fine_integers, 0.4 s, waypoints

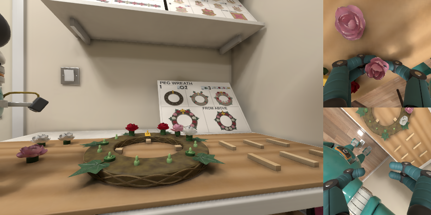R 300 -143 1169, -1 1 -100, 70 -71 -1, 49, tips 0 -33 130, 12 32 131, -12 32 131. L 401 227 870, 0 0 -100, -68 -73 0, 9, tips 0 17 129, 12 -9 129, -12 -10 130. Base. Head -9 0. Camera 184 -15 981, 99 -16 0, -16 -99 0
29979,-14308,116858,-28962,-11938,104,4852,0,-3344,13004,1151,3215,13117,-1152,3220,13141,40149,22695,87026,29197,-11516,18,944,0,1717,12859,1151,-862,12945,-1152,-1013,13013,0,0,0,-1636,-8

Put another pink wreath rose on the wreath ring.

29974,-14310,116858,-28962,-11937,104,4916,0,-3363,12978,1152,3240,13122,-1151,3286,13151,40278,21900,93149,28808,-12402,-99,0,0,1417,12759,1152,-633,12946,-1151,-613,12913,-1,7,0,-1633,-8
